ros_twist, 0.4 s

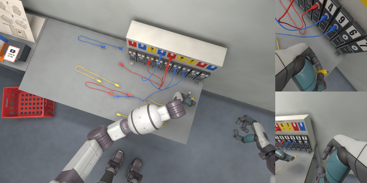R 651 -402 263, -8 59 -80, 100 5 -7, 13, tips 24 35 133, 26 82 135, 9 54 92. L 710 -172 119, 26 -76 -60, -32 -65 69, 1, tips 25 -41 133, 27 -69 136, 9 -56 79. Base. Camera 463 57 1286, 14 7 -99, 43 -90 -1

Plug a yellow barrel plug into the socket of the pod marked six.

right_twist: {linear: {x: 0.000, y: 0.000, z: 0.000}, angular: {x: 0.00, y: 0.00, z: 0.00}}
right_gripper: {position: 0.013}
right_thumb: {thumb_x: 0.000, thumb_y: 0.000, thumb_z: 0.000}
right_index: {index_x: 0.000, index_y: 0.000, index_z: 0.000}
right_middle: {middle_x: 0.000, middle_y: 0.000, middle_z: 0.000}
left_twist: {linear: {x: 0.071, y: 0.029, z: 0.011}, angular: {x: -0.30, y: 0.14, z: 0.63}}
left_gripper: {position: 0.000}
left_thumb: {thumb_x: 0.000, thumb_y: 0.000, thumb_z: 0.000}
left_index: {index_x: 0.000, index_y: 0.000, index_z: 0.000}
left_middle: {middle_x: 0.000, middle_y: 0.000, middle_z: 0.000}
cmd_vel: {linear: {x: 0.000, y: 0.000}, angular: {z: 0.000}}
